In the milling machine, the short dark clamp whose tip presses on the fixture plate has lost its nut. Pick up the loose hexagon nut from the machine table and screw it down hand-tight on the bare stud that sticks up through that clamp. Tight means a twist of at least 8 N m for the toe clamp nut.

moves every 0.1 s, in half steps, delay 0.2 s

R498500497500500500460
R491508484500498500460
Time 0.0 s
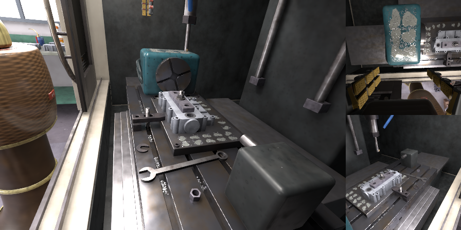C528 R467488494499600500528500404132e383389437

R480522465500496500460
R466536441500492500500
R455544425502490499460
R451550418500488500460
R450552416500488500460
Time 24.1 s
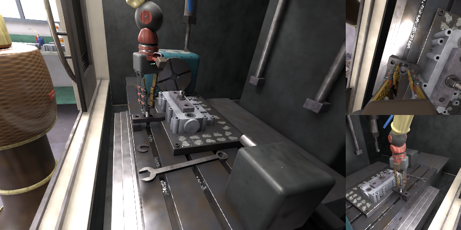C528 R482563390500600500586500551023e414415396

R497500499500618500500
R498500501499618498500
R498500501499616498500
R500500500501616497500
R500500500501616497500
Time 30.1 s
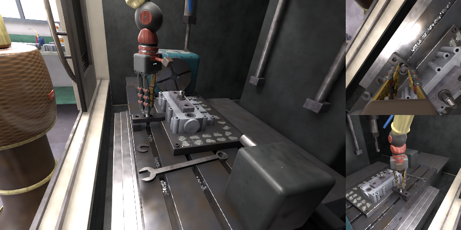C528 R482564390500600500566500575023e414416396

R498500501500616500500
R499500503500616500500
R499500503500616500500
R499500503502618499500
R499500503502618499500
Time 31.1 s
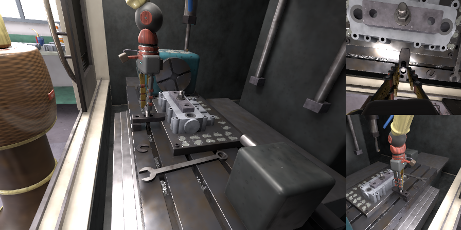C528 R481564391499600500524500403023e414416396

R500500500501618497500
R500500500499616498500
R500500500499616498500
R500500500499616498500
R500500500499618498500
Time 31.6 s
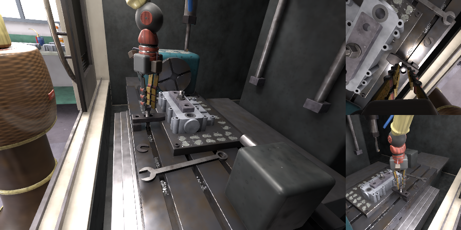C528 R481564391499600500425500434023e414417396

R500500500499618498500
R499500498499616498500
R499500498499616498500
R499500498499616498500
R497500499499616498500
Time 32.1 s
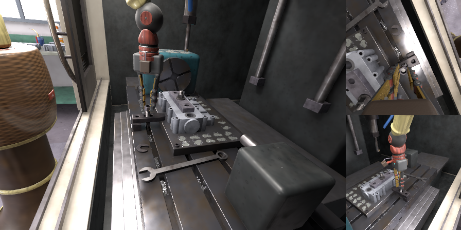C528 R482564391499600501403499526023e414417396

R497500499499608498510
R497500499499568498500
R497500499499526498500
Re514490504
hold
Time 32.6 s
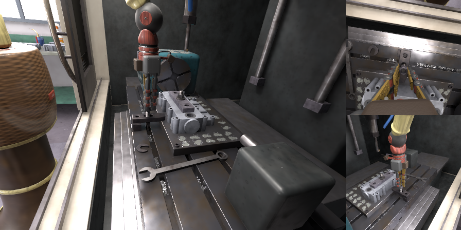C528 R482564391500600501455499589023e414417396

hold
hold
hold
R497500502500492500500
R497502502498452501500
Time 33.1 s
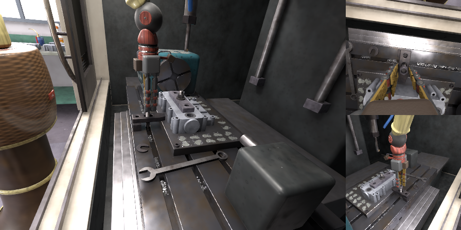C528 R482564390500600500456500590033e415416396

R498502501498408501500
R498502501500388500500
R498500501500384500500
R497500502500384500500
R497500502500384500500
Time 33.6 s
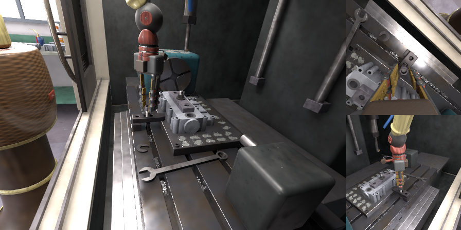C528 R482564391500600500405500532033e415416396

R496502500500384500500
R498502501498384501500
R498500501498384501500
R498500501500384500500
R497500499500384500500
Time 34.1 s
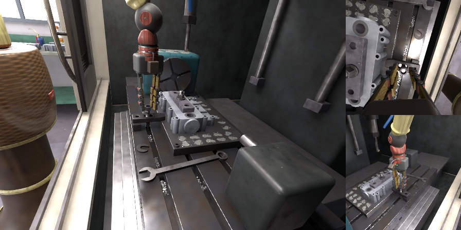C528 R482564391500600500421500439033e415416396

R497500499500384500500
R498500501500384500500
R497502502500384500500
R497502502498384501500
R498500501497384499500
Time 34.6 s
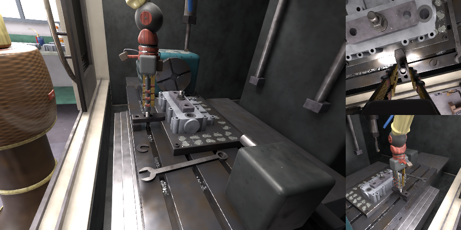C528 R482564390500600501517501401033e415416396

R499500503500384500500
R497500502500384500500
R498500501500384500500
R498500501500384500500
R498502501500384500500
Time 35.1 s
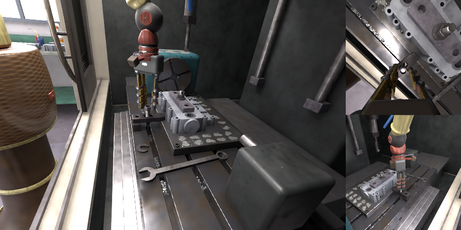C528 R482564391500600500595500470033e415416396

R496502500500384500484
R496500500499384498500
R498500501499392498500
R498500501500432500500
R498500501500474500500
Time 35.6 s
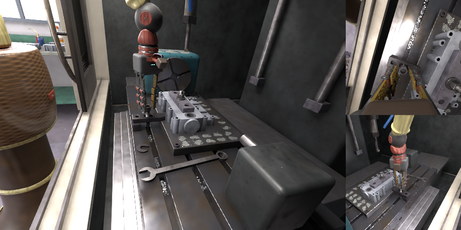C528 R482564390500600500565500576031e414416396

hold
hold
hold
hold
R498500501500550500500
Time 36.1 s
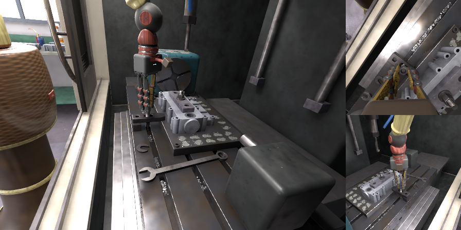C528 R482564391500600500555500583023e415416396

R498500501500598500500
R498500501500614500500
R498500501500616500500
R499500503500618500500
R499500503500616500500
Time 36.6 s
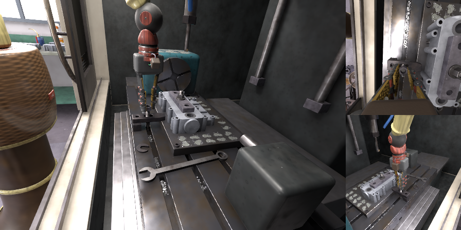C528 R481564390500600500598500519023e415416396

R499500503499616498500
R499500503501616497500
R499500503502616499500
R501500502502616499500
R501500502501618497500
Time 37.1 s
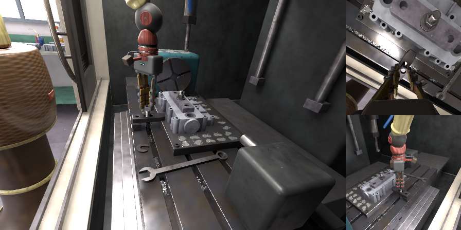C528 R481564391500600500571500429023e415416396

R501500502499618498500
R501500502501616497500
R500500500501616497500
R500500500499616498500
R500500500499618498500
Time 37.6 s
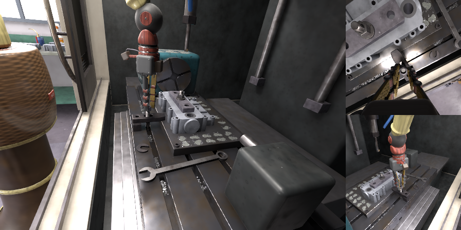C528 R481564391499600500470500405023e415417396

R500500500501618497500
R500500500499616498500
R500500500499616498500
R500500500499616498500
R499500498499616498500
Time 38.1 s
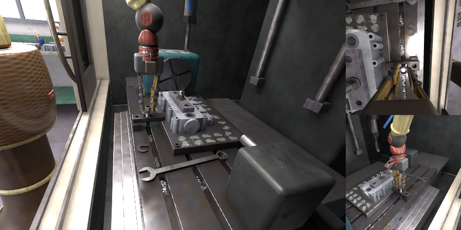C528 R481564391499600500400499493023e415417396

R497500499499618498500
R497500499499618498500
R497500499499608498510
R497500499499568498500
hold
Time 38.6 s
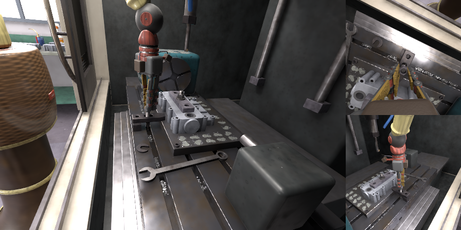C528 R482564391500600501439499579023e415417396

R498500501499504498500
hold
hold
R497502502500492500500
R498502501500452500500
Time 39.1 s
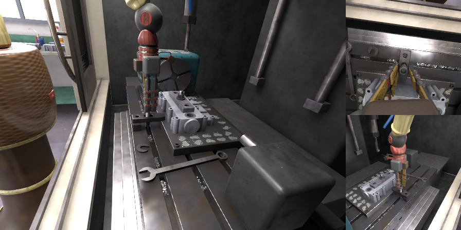C528 R482564391500600500456500590033e414417396

R498502501498408501500
R498500501498388501500
R497500502500384500500
R496500500500384500500
R496500500500384500500
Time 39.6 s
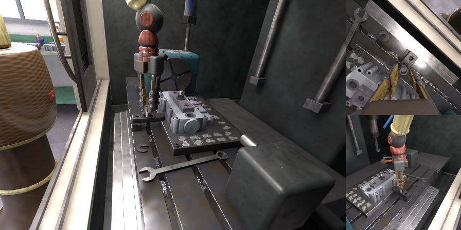C528 R482564391500600500405500532033e415417396

R498500501500384500500
R498502501500384500500
R498502501500384500500
R498500501500384500500
R498500501500384500500
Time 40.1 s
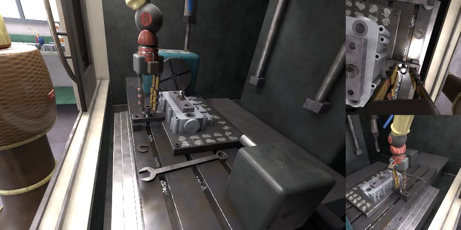C528 R482565391500600500428500431033e415417396

R498500501500384500500
R497500499497382499500
R496500500497382499500
R497500502500384500500
R499500503500384500500
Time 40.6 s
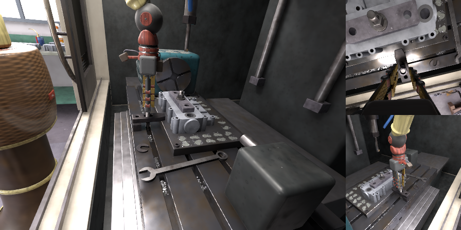C528 R482564390500600500518500402033e414417396

R498502501500384500500
R498502501498384501500
R498500501498384501500
R498500501500384500500
R496500500500384500500
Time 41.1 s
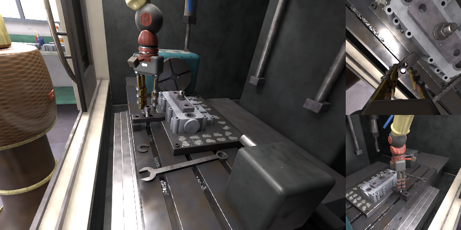C528 R482564391500600500595500470033e415417396

R496502500500384500485
R498500501500384500500
R498500501500392500500
R498500501500432500500
Re509488504
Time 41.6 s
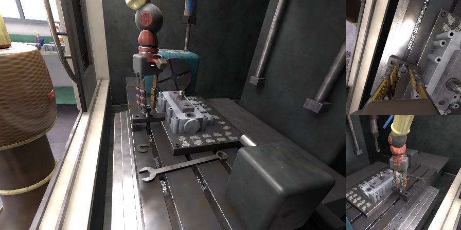C528 R482564390500600500564500577031e414417396

hold
hold
R497500502499500498494
hold
hold
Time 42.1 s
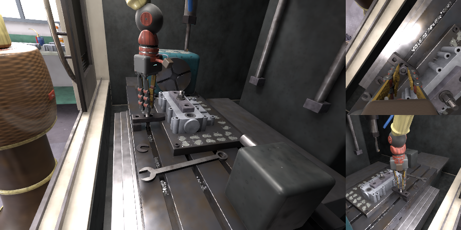C528 R482564390500600500556500583023e415416396

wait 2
R497502502500548500500
R497502502502598499500
R497502502502616499500
R497502502500616500500
R499502503502616499500
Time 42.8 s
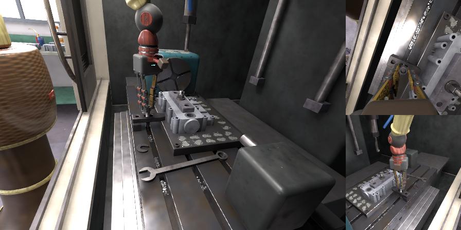C528 R482564390500600500581500559023e415416396

R499502503502616499500
R499500503499616498500
R499500503501616497500
R499500503501618497500
R501500502501618497500
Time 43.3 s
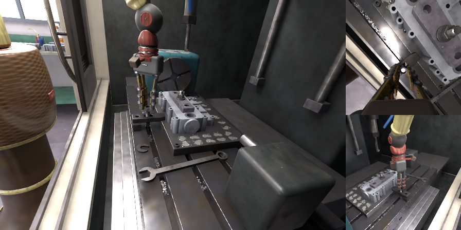C528 R481565390499600500590500456023e415417396

R501500502501616497500
R501500502501616497500
R501500502501616497500
R501500502501618497500
R500500500499618498500
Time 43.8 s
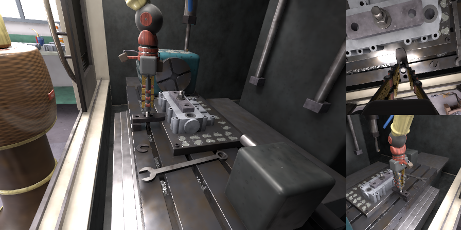C528 R481565391499600500491500400023e415417396

R500500500499616498500
R500500500499616498500
R500500500499618498500
R500500500499618498500
R499500498499616498500
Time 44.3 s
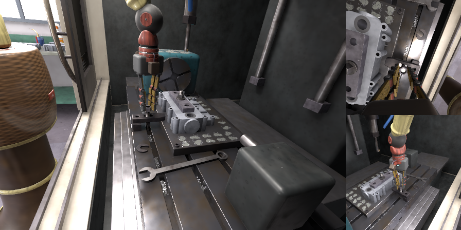C528 R481565391499600501408499462023e415417396

R499500498499616498500
R499500498499616498500
R497500499499616498500
R497500499499608498510
R497500499499568498500
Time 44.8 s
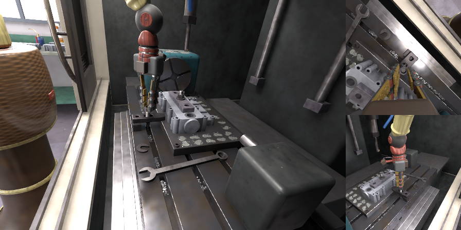C528 R482565391500600501417499556023e415417396

R497500499497526499500
hold
hold
hold
R497502502500492500500
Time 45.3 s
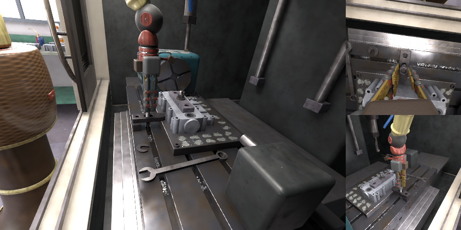C528 R482565390500600500456500590034e415417396

R497502502500450500500
R498502501500408500500
R498500501500388500500
R497500502500384500500
R497500502500384500500
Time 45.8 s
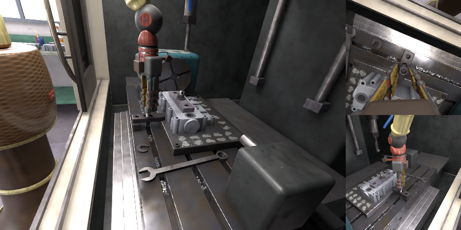C528 R482565391500600500428500569033e415417396

R498502501498384501500
R498502501498384501500
R498500501500384500500
R497500499500384500500
R496500500500384500500
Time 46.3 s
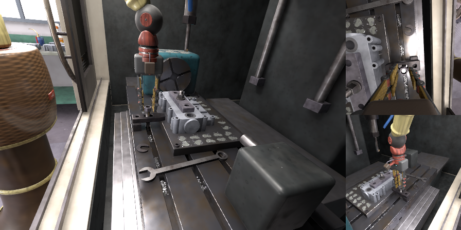C528 R482565391500600500405500468033e415417396

R497502502500384500500
R498500501498384501500
R498500501498384501500
R498500501500384500500
R498502501500384500500
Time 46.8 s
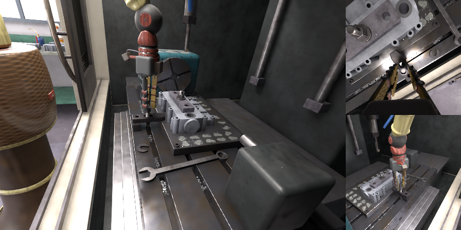C528 R482565391500600500496500400033e415417396

R498502501500384500500
R497500502500384500500
R497500502499384498500
R498500501499384498500
R498500501498384501500
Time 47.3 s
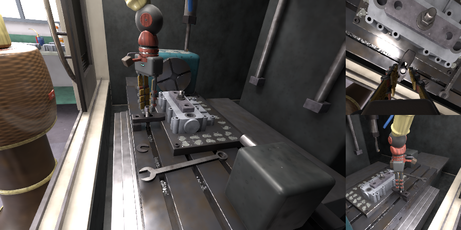C528 R482565391500600501581501441033e415417396

R498500501498384501500
R498502501500384500484
R497502502500384500500
R496500500500392500500
R497500502500432500500
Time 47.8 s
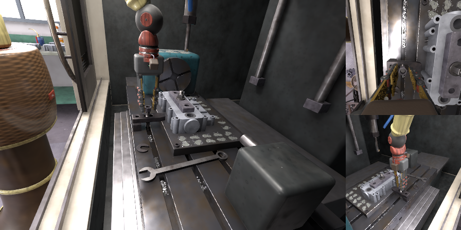C528 R482565391500600500584500554033e415417396

R498500501500476500500
hold
hold
hold
hold
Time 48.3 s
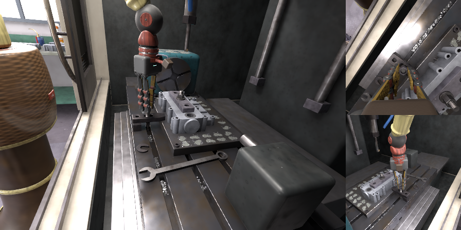C528 R482565391500600500556500583024e415417396

R498500501499548498500
R498500501499596498500
R498500501500614500500
R498500501502616499500
R498500501501618497500
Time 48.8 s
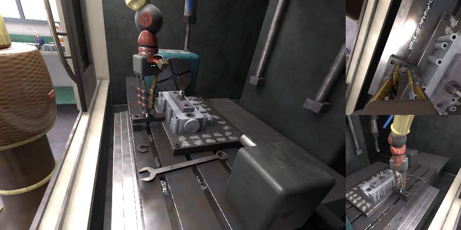C528 R481565391500600500581500559023e415417396

R498500501499618498500
R498500501499616498500
R498500501501616497500
R498500501501616497500
R498500501499616498500
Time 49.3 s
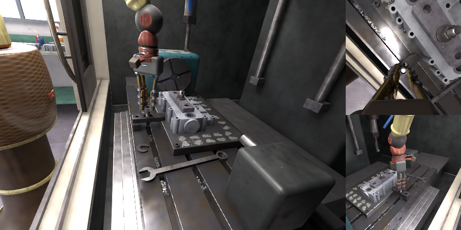C528 R481565391500600500584500446023e415417396

R498500501500616500500
R500500500499616498500
R500500500499618498500
R500500500499618498500
R500500500499616498500
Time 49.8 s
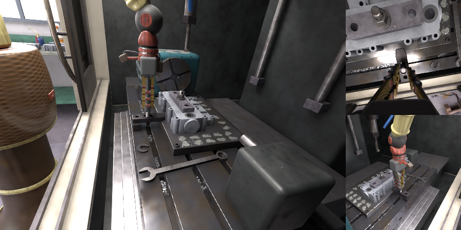C528 R481565391500600500491500400023e415417396

R500500500501616497500
R500500500499616498500
R500500500499616498500
R498500501501616497500
R498500501501618497500
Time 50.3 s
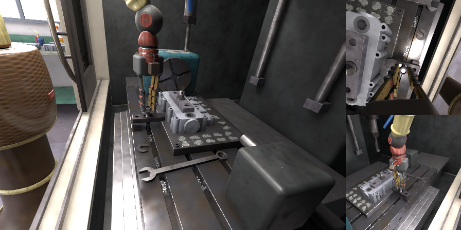C528 R481565391499600500408499462023e415417396

R498500501499618498500
R498500501499616498500
R498500501499616498500
R498500501499608498510
R498500501499568498500
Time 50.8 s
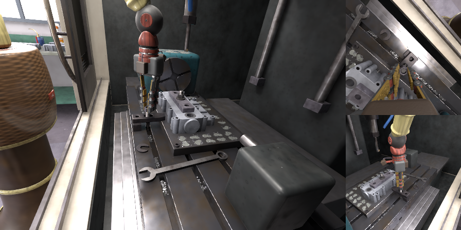C528 R482565391499600500417499556023e415417396

R498500501499526498500
hold
hold
hold
R496500500500490500500
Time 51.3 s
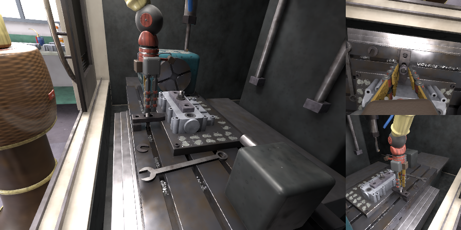C528 R482565391500600500456500590034e415417396

R497502499500450500500
R498502501500408500500
R497502502500388500500
R497500502500384500500
R498500501500384500500
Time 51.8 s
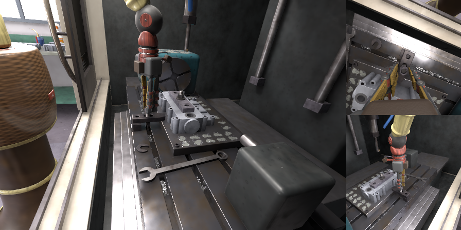C528 R482565391500600500420500561033e415417396

R498500501500384500500
R498502501498384501500
R497502499498384501500
R497500502500384500500
R497500502500384500500
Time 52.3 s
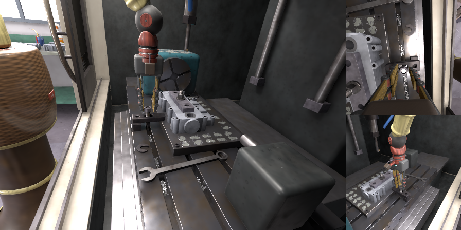C528 R482565391500600500405500468033e415418396

R498500501500384500500
R498500501500384500500
R498500501500384500500
R496502500500384500500
R497502499500384500500
